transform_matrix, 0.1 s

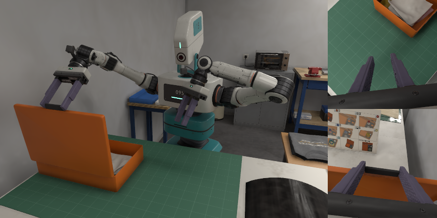R 733 -176 358, 78 19 -59, 24 -97 0, 80. L 364 131 232, 42 -21 -89, -44 -90 0, 40. Base. Camera 1180 594 629, -78 -52 -34, -55 83 -1
right matrix: 0.573 0.239 0.784 0.733 0.141 -0.971 0.193 -0.176 0.807 0.000 -0.590 0.358; gripper: 0.080
left matrix: 0.797 -0.438 0.416 0.364 -0.386 -0.899 -0.207 0.131 0.465 0.005 -0.885 0.232; gripper: 0.040
base: 0.000 0.000 0.000

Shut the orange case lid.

right matrix: 0.591 0.238 0.771 0.706 0.143 -0.971 0.190 -0.181 0.794 -0.002 -0.608 0.360; gripper: 0.077
left matrix: 0.797 -0.438 0.417 0.364 -0.386 -0.899 -0.207 0.131 0.465 0.004 -0.885 0.232
